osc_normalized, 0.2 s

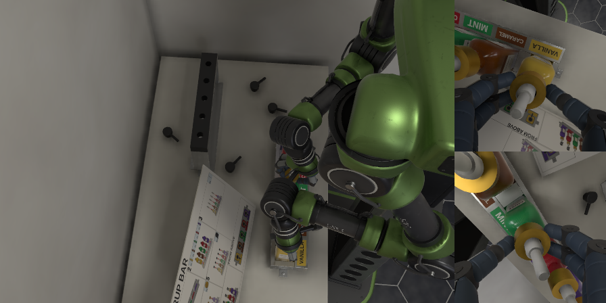R 177 51 196, 16 -4 -99, 95 -26 16, 31, tips 0 -24 145, 12 24 146, -12 24 146. L 143 225 194, -8 -21 -97, -43 89 -16, 32, tips 0 24 145, 12 -25 146, -12 -24 146. Base. Camera 176 617 1548, 13 -39 -91, -96 -29 -1

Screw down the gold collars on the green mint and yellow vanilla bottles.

[0.004, 0.009, -0.004, 0.000, 0.005, -0.637, 0.74, 0.000, -0.009, 0.008, 0.000, 0.000, 0.000, 0.000, 0.002, 0.006, 0.008, 0.002, 0.001, 0.001, -0.011, -0.646, 0.73, 0.000, 0.006, 0.008, 0.000, 0.000, 0.000, 0.000, 0.000, 0.000, 0.000, 0.000, 0.000]
